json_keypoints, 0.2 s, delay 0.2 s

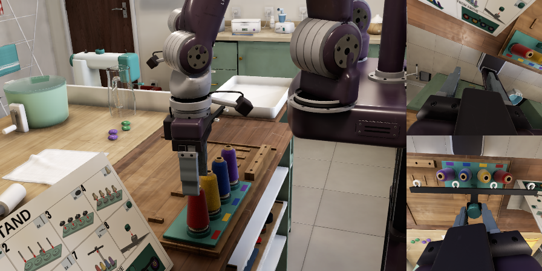R 391 94 278, -1 -1 -100, -23 97 0, 34. L 246 411 281, 0 -1 -100, 18 -98 1, 62. Base. Camera -40 1059 650, 35 -86 -38, -93 -36 -4
{"right": {"points": [391.8, 94.5, 397.6, 397.2, 67.6, 277.7, 384.9, 120.2, 277.5]}, "left": {"points": [246.4, 412.1, 400.9, 253.8, 370.8, 281.1, 239.0, 451.9, 280.6]}, "base": [0.0, 0.0, 0.000]}

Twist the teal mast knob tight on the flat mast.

{"right": {"points": [391.8, 95.6, 397.8, 377.5, 75.8, 278.0, 405.6, 112.8, 277.5]}, "left": {"points": [246.3, 412.0, 400.9, 253.6, 370.7, 281.2, 238.9, 451.8, 280.6]}, "base": [-0.1, 0.0, 0.000]}
